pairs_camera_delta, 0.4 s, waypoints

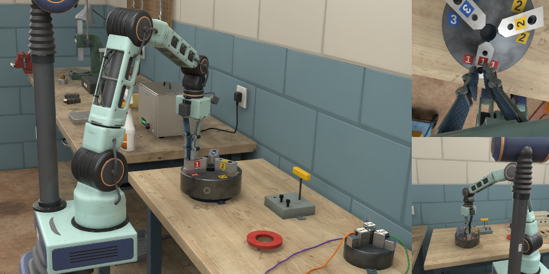R -47 50 1837, -4 96 26, 77 20 -60, 12. Base. Camera 690, 3 -96 -27

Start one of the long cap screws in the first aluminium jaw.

position x=-1 y=+2 z=+1 rotation rx=-1.4 ry=+50.3 rz=+13.9 grip=-11 | base forward=+0 left=+0 turn_left=+0.0
